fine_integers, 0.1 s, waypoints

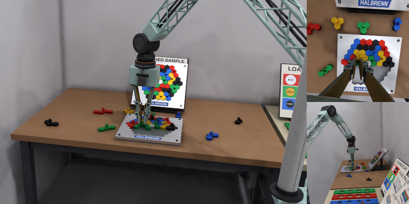R 513 687 48, 0 0 -100, -9 -100 0, 11. Base. Camera -824 518 609, 94 9 -34, 11 -99 5
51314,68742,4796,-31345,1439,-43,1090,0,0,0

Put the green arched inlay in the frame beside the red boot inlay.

51361,68744,4893,-31328,1436,-42,2117,0,40,2
